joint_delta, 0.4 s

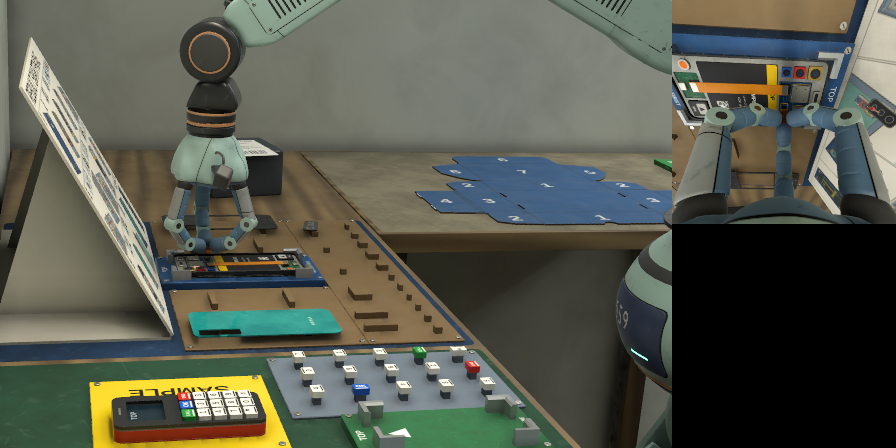R joints 8 47 72 1 53 13, 599 -83 24, 1 0 -100, 93 -36 1, 6, tips 0 -12 133, 10 6 133, -8 5 133. Torso joints 274. Base. Camera 622 1274 435, -13 -96 -26, -99 12 6

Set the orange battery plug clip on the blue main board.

R501508500500493484497t500501499i498498499m501499499
